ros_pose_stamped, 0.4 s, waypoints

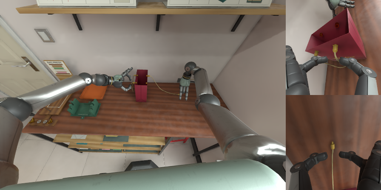R 673 -390 49, -8 1 -100, -98 20 8, 26, tips 0 -23 129, 23 103 129, 0 21 131, -23 100 131. L 691 35 171, 35 -81 -47, -74 7 -67, 27, tips 0 23 129, 23 -103 129, 0 -21 131, -23 -103 129. Base. Camera 134 -7 667, 65 -6 -76, -9 -100 0
right_pose: {position: {x: 0.6726, y: -0.3899, z: 0.0490}, orientation: {x: 0.630, y: -0.775, z: -0.030, w: 0.025}}
right_gripper: {position: 0.0264}
right_thumb: {thumb_x: 0.0000, thumb_y: -0.0232, thumb_z: 0.1287}
right_index: {index_x: 0.0230, index_y: 0.1027, index_z: 0.1292}
right_middle: {middle_x: 0.0000, middle_y: 0.0209, middle_z: 0.1307}
right_ring: {ring_x: -0.0230, ring_y: 0.1004, ring_z: 0.1312}
left_pose: {position: {x: 0.6907, y: 0.0347, z: 0.1712}, orientation: {x: 0.451, y: -0.729, z: 0.510, w: 0.078}}
left_gripper: {position: 0.0269}
left_thumb: {thumb_x: 0.0000, thumb_y: 0.0233, thumb_z: 0.1294}
left_index: {index_x: 0.0230, index_y: -0.1026, index_z: 0.1292}
left_middle: {middle_x: 0.0000, middle_y: -0.0213, middle_z: 0.1307}
left_ring: {ring_x: -0.0230, ring_y: -0.1026, ring_z: 0.1291}
base: {forward: 0.0000, left: 0.0000, turn_left: 0.000}

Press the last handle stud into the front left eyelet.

right_pose: {position: {x: 0.6727, y: -0.3841, z: 0.0252}, orientation: {x: 0.619, y: -0.785, z: -0.031, w: 0.025}}
right_gripper: {position: 0.0265}
right_thumb: {thumb_x: 0.0000, thumb_y: -0.0223, thumb_z: 0.1287}
right_index: {index_x: 0.0230, index_y: 0.1023, index_z: 0.1297}
right_middle: {middle_x: 0.0000, middle_y: 0.0214, middle_z: 0.1302}
right_ring: {ring_x: -0.0230, ring_y: 0.1031, ring_z: 0.1286}
left_pose: {position: {x: 0.6905, y: 0.0345, z: 0.1713}, orientation: {x: 0.451, y: -0.728, z: 0.510, w: 0.079}}
left_gripper: {position: 0.0272}
left_thumb: {thumb_x: 0.0000, thumb_y: 0.0235, thumb_z: 0.1294}
left_index: {index_x: 0.0230, index_y: -0.1029, index_z: 0.1289}
left_middle: {middle_x: 0.0000, middle_y: -0.0215, middle_z: 0.1312}
left_ring: {ring_x: -0.0230, ring_y: -0.1029, ring_z: 0.1289}
